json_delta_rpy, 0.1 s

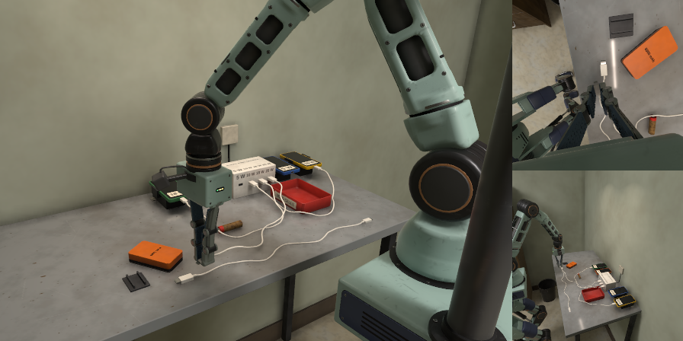R 383 216 864, 1 1 -100, 100 5 1, 11. Base. Camera -223 608 1316, 71 -61 -36, -64 -77 3

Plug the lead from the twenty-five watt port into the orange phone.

{"arm": {"position": {"x": 7.8, "y": -7.8, "z": 7.8}, "rotation": {"roll": -0.2, "pitch": -0.2, "yaw": -4.1}, "grip": 0.00}}
